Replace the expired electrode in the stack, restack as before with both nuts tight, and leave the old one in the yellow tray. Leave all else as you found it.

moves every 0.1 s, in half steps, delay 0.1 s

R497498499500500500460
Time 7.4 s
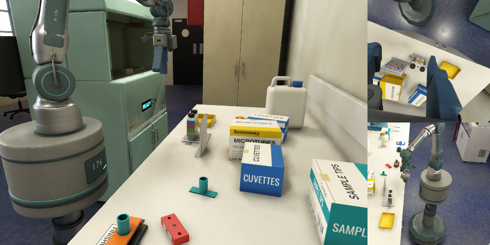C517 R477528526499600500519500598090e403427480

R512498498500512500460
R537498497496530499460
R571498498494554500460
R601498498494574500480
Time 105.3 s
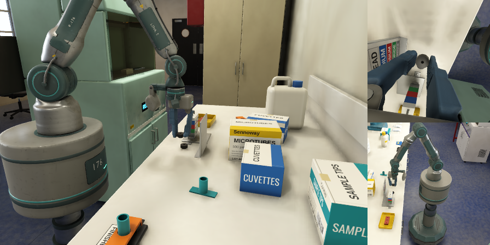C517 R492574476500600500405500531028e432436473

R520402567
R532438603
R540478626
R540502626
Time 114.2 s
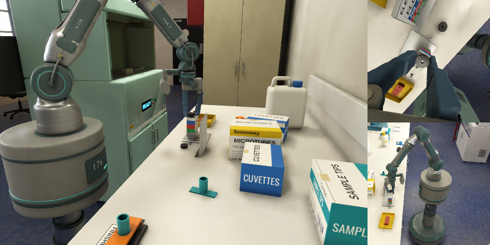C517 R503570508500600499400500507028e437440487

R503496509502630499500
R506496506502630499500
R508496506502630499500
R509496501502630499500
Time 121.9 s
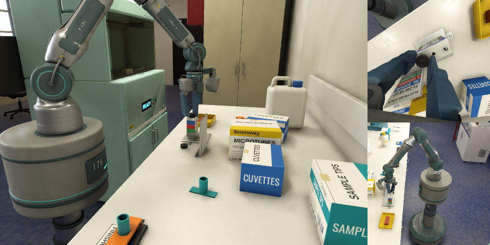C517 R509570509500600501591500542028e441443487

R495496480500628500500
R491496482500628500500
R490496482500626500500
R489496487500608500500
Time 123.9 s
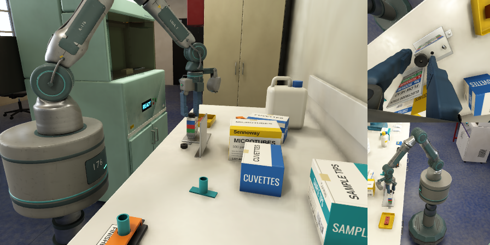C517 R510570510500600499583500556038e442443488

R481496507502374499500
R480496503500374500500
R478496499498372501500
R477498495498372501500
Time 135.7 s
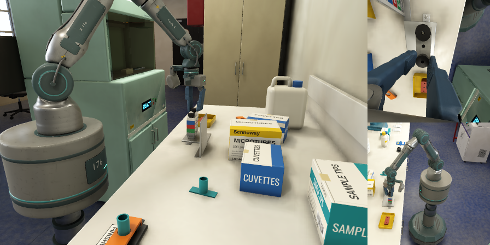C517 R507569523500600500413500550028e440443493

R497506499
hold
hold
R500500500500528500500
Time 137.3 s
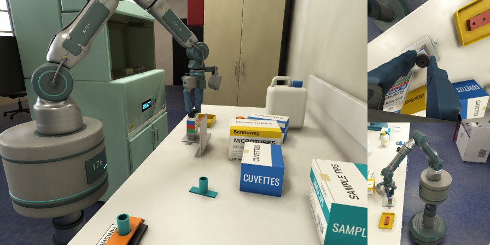C517 R513570522500600500592500540028e444446494

R498500482499628498500
R495500480500630500500
R491500482500626500500
R491500486500606500500
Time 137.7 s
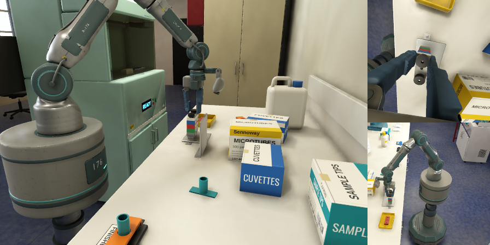C517 R513570519500600500589500454028e444446493

R492500490500582500510
R494500494500548500507
hold
hold
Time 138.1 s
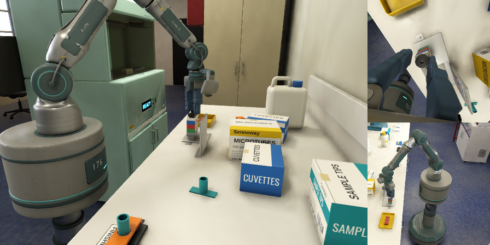C517 R512570518500600500557500418038e443445492

R497496499500496500500
R501496497500472500500
R506496500500444500500
R510496505500412500500
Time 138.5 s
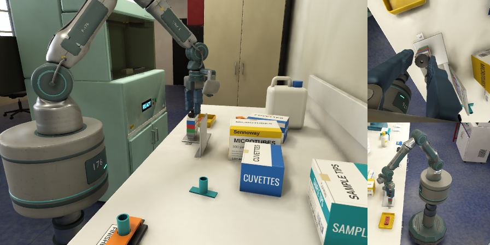C517 R512570518500600500566500425035e444445492

R508496512500388500500
R503498516499376498500
R500498517499372498500
R495496517500372500500
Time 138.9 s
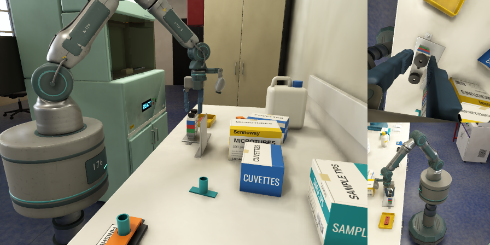C517 R514570520500600500600500491035e445446493

R493496515500372500500
R488498515500374500500
R483498512500374500500
R482496509500374500500
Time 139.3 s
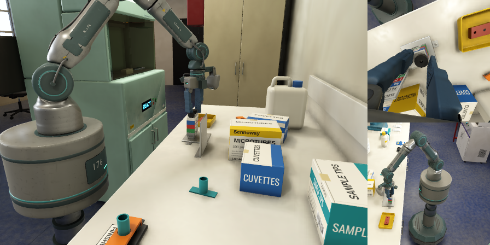C517 R513570524500600499570500571035e444447495

R480496505500372500500
R479496501500372500500
R478498497500372500500
R480498492500374500500
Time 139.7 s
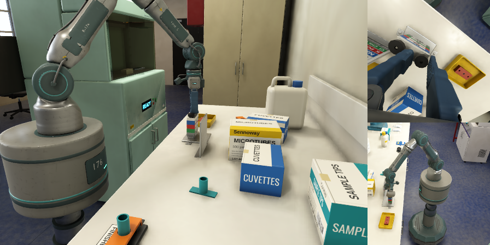C517 R509570525500600500489500599035e442445495

R481498490500374500500
R485496486498374501500
R486496484498372501500
R489498481498372501500
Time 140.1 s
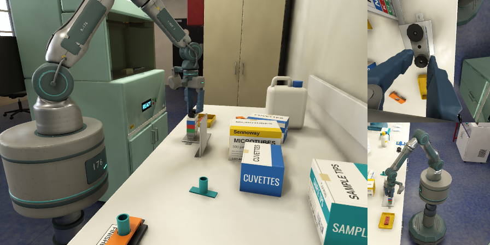C517 R506570523501600500417501556035e440444494

R495498479500372500500
R499496479500374500500
R502496480498374501500
R507496483498372501500
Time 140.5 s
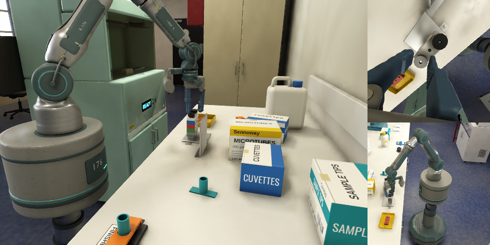C517 R506570519500600501404500471035e440443492

R509498484498372501500
R512498487500374500500
R513498489500376500500
R513496495499394498500
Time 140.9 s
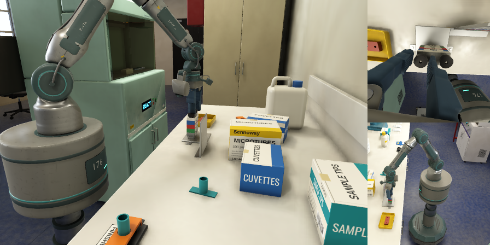C517 R508570517500600500461500408035e441443491

R509498501499420498484
R503498503499456498500
R500498500500482500500
hold
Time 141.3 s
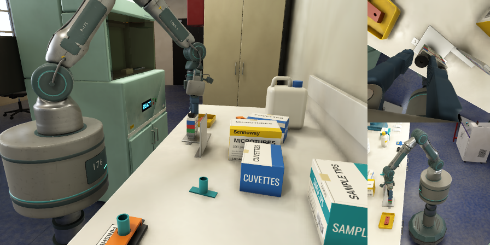C517 R510570517500600500508500400030e442444491

hold
hold
R496496495502506499500
R494496496502528499500
R490496497500556500500
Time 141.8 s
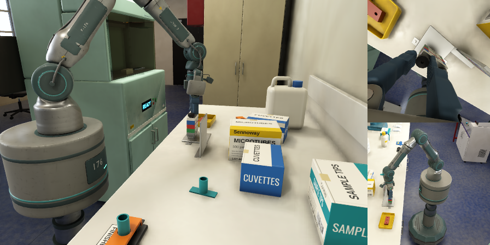C517 R510570517500600500508500400028e442444491

R487496498500590500500
R484496502502614499500
R484496503502626499500
R486496507502630499500
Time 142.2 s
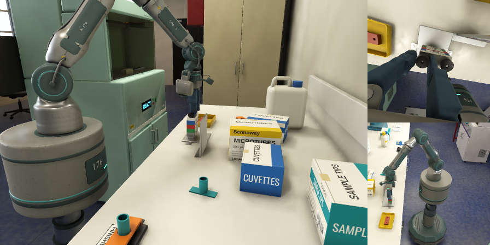C517 R508570518500600500456500410028e441443491

R488496508502630499500
R491496512502630499500
R494496513502628499500
R498496513502630499500
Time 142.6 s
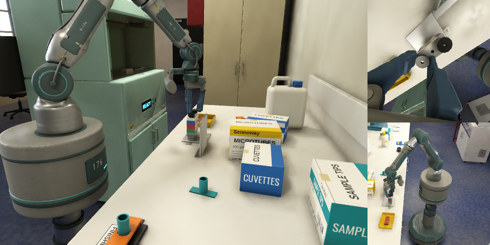C517 R506570520500600499403500477028e440443493

R502496512502628499500
R504496511502628499500
R507496508502628499500
R511496507501630497500
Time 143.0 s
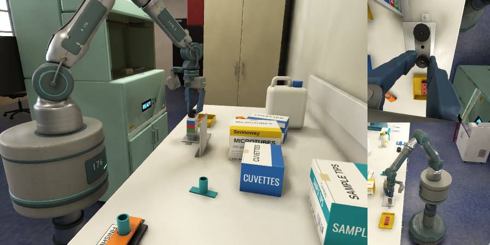C517 R507570523499600499420500560028e441444494

R512496504501630497500
R513496500501628497500
R514496497501628497500
R513496493501628497500
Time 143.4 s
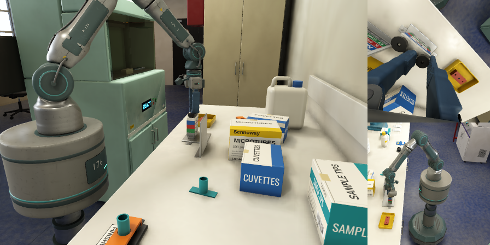C517 R510570524499600500496500600028e443445495

R511496490501628497500
R511496488499626498500
R507496485500626500500
R505496483500626500500
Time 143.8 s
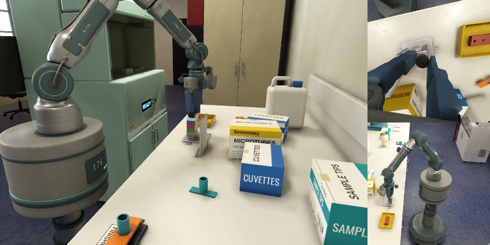C517 R512570523500600500575500566028e444446494

R502496480500628500500
R498496482499628498500
R495496480500626500500
R491496482500622500500
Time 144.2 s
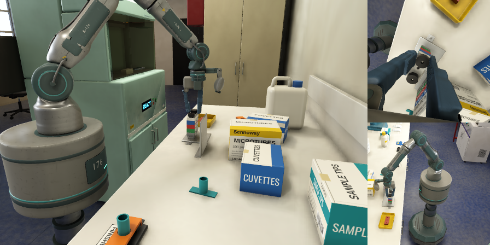C517 R513570520500600501599500484028e444446493

R491496486500604500500
R490496489498580501500
R493496492498546501500
hold
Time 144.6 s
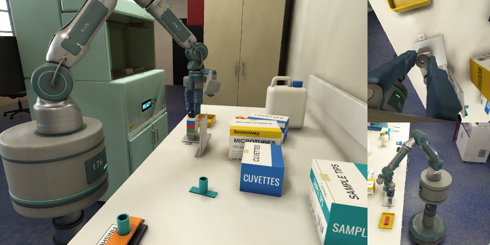C517 R512570518500600500563500423028e443445492

R497496497500502500500
hold
hold
R497498499500500500500
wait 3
R497498499500500500510
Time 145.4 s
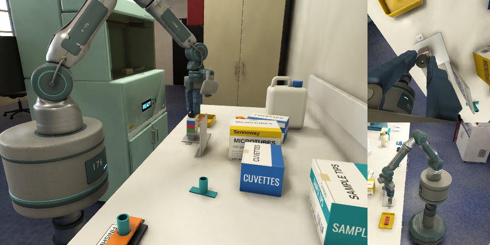C517 R512570518500600500556500417028e443445492

R497496497500500500507
hold
R497496499
R500498500500488500500
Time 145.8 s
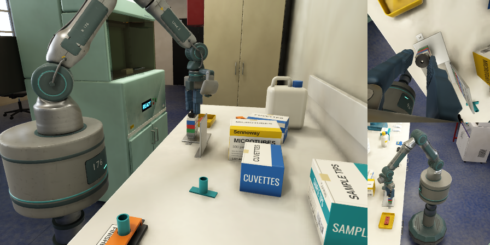C517 R512570518500600500556500417035e443445492

R506498498500464500500
R508498499500432500500
R508496506500402500500
R507496513500384500500
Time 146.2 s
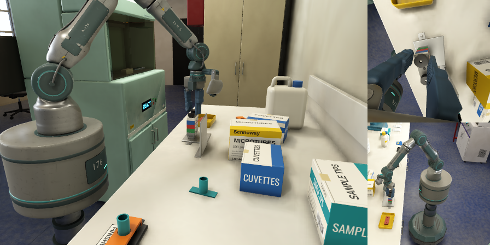C517 R513570518500600500579500439035e444446492

R502496516499376498500
R498498518499372498500
R493496517500372500500
R491496516500372500500
